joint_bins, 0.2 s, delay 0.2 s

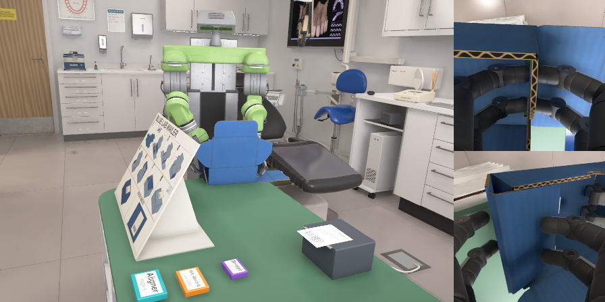R joints -2 22 68 24 85 -142 -28, 608 -62 800, 0 46 -89, -11 88 46, 50, tips 18 -49 147, 18 18 128, -18 19 128, -18 -44 147. L joints -11 15 71 27 58 -145 -13, 587 100 745, 2 0 -100, -15 99 0, 0, tips 19 9 129, 18 -6 129, -18 -7 130, -18 7 130. Torso joints 467. Base. Camera 1882 -157 1216, -96 12 -27, 11 99 3

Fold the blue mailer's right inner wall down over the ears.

123 133 124 128 117 126 129 103 128 128 128 128 128 128 128 128 128 128 128 128 128 126 123 130 126 132 125 0 128 128 128 128 128 128 128 128 128 128 128 128 128 128 128 128
